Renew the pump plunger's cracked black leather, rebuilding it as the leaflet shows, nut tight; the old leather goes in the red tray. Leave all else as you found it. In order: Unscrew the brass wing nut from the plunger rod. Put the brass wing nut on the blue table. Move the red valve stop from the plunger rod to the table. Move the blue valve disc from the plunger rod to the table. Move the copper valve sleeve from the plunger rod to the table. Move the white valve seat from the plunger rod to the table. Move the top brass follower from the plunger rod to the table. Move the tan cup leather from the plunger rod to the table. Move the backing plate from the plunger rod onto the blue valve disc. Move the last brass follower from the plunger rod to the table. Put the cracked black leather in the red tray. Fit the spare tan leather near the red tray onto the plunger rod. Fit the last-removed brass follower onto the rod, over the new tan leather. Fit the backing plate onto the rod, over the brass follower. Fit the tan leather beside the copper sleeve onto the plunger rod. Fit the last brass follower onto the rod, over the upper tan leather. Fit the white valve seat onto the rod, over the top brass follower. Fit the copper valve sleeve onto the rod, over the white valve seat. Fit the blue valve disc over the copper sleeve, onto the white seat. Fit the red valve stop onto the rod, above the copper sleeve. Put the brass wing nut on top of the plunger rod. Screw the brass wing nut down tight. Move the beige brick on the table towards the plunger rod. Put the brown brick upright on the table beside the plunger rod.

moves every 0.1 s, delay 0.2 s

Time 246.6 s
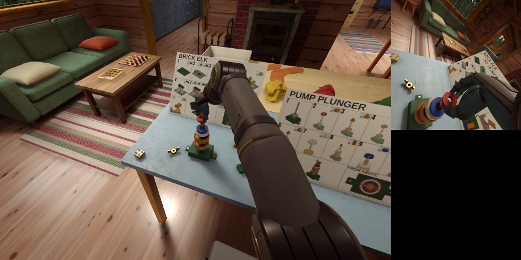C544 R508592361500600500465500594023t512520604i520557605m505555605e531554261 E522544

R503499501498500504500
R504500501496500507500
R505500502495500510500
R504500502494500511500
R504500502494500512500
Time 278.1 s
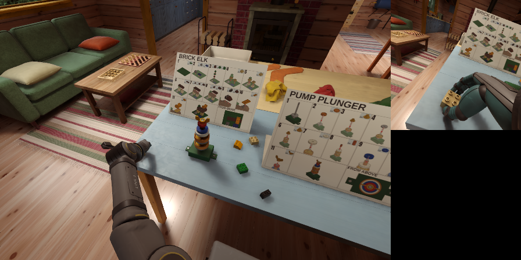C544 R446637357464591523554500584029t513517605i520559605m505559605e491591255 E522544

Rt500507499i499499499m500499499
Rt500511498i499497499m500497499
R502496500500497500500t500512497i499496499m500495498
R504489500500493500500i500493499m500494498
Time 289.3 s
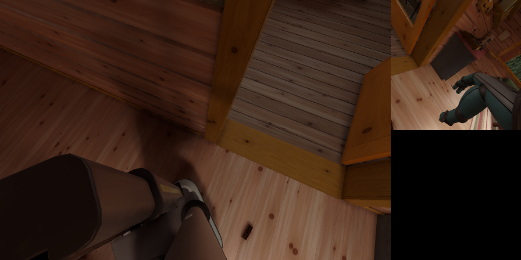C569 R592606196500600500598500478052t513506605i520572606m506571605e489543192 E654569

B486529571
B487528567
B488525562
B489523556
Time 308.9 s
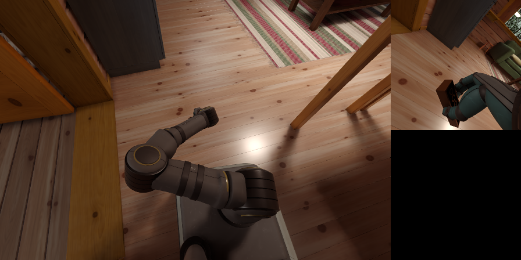C560 R502672364488599498488501599027t513516605i520556605m505555605e473593281 E492560

R506441509497499524500e525463522
R505441510497499524500e526465519
R505442509497500523500e527468517
R505442509498500523500e528470514
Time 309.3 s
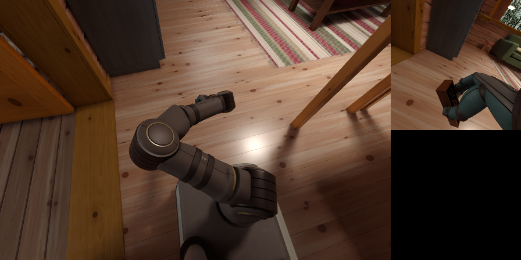C560 R502653366462592495488501599027t513516605i520556605m505555605e480580289 E492560

R505442509498500523500e529473513
R505442510498499524500e529475512
R505443510497499524500e529477510
R504446509497499522500e527479508
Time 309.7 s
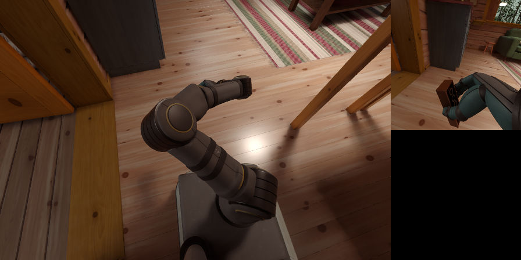C560 R503633369439579492487500599027t513516605i520556605m505555605e489569294 E492560

R504451508497499520500e524482505
R503459506498500517500e520486504
R502468505499500514500e515490502
R501479503
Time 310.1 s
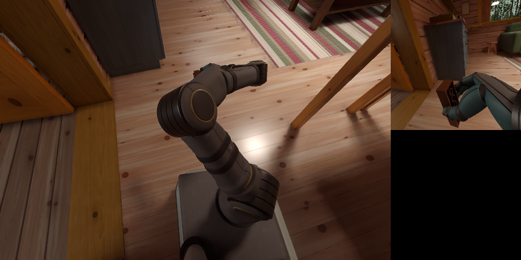C560 R504615372421561489486500599027t513516605i520556605m505555605e497562296 E492560

hold
R500496501500500502500
hold
hold
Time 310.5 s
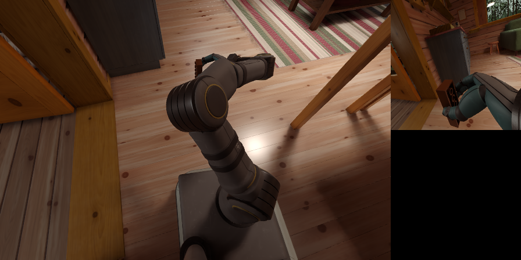C560 R504606373415551488486500599027t513516605i520556605m505555605e501560297 E492560

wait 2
R501498500
R501494500e500494501
R500488500e500488501
R500484500e500483501
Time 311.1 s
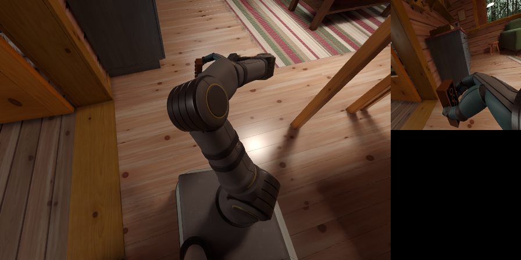C560 R504606374414550488486500599027t513516605i520556605m505555605e502559297 E492560

R500480500e500479501
R501476500e500476500
R501471500e501473499
R500467500e501472498
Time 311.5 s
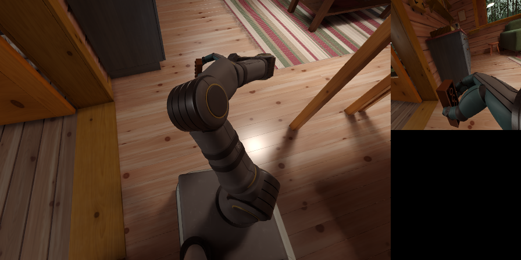C560 R502605373414550489487500599027t513516605i520556605m505555605e499559297 E492560

R500467500e501471498
R500469500e500471499
R501471500e500472500
R500472501e500473501
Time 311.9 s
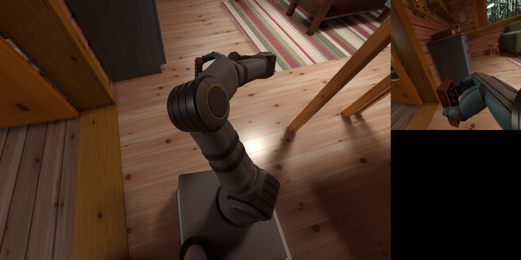C560 R505601372414550488486500599027t513516605i520556605m505555605e502556294 E492560

R500473501e500473500
R500472500e501473500
R501473500e501473500
R501474500e500473501
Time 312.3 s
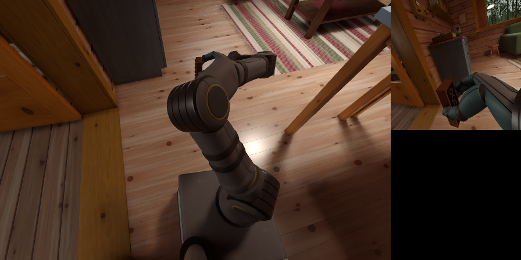C560 R502604370414550488486500599027t513516605i520556605m505555605e500559293 E492560

R501473500e500473501
R500473500e500473501
R500472500e500472500
R500471500e500472500
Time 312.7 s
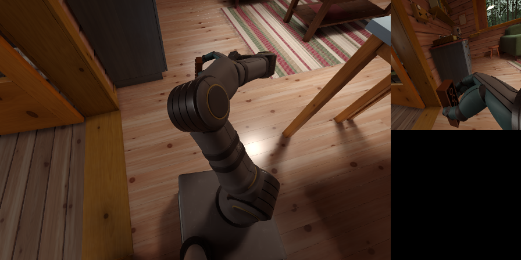C560 R506604373414550489487500599027t513516605i520556605m505555605e503558295 E492560

R500471500e500472500
R501472500e500472500
R501472501e501472500
R501473501e501473500
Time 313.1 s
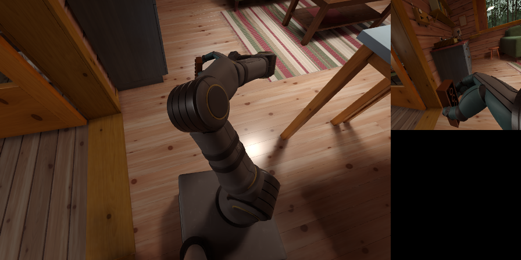C560 R503605374414550489487500599027t513516605i520556605m505555605e500560297 E492560

R500473501e500474500
R500474500e500474500
R500473500e500473500
R501474500e500473501
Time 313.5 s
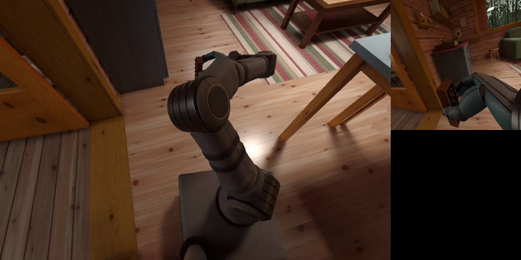C560 R504602372414550489487500599027t513516605i520556605m505555605e501556295 E492560

R501473500e500473501
R501473500e500473501
R500471500e500472500
R500472500e500472500
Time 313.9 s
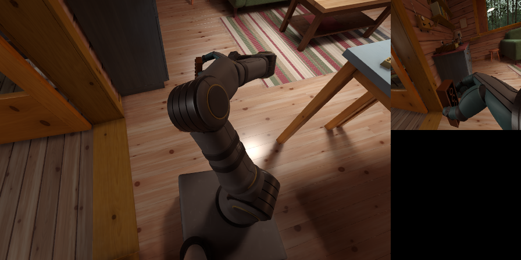C560 R500603369414550489487500599027t513516605i520556605m505555605e498556292 E492560

R500472500e500472500
R500473500e500472500
R501472501e500472500
R501471501e500472500
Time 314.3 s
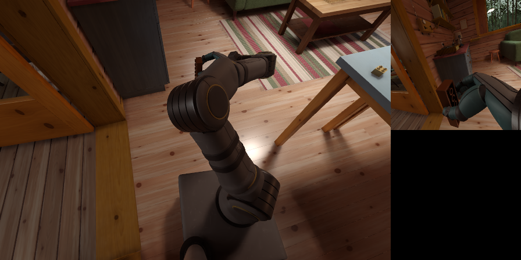C560 R503603379414550489487500599027t513516605i520556605m505555605e500558302 E492560

R501472501e500473501
R500473500e500473501
R500476500e500474502
R500480500e499476502
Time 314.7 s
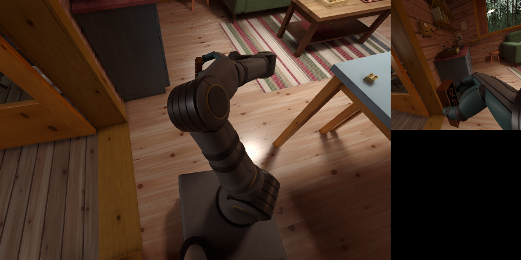C560 R505603374414550488486500599027t513516605i520556605m505555605e504558297 E492560

R501484500e500481502
R501489500e500487501
hold
hold
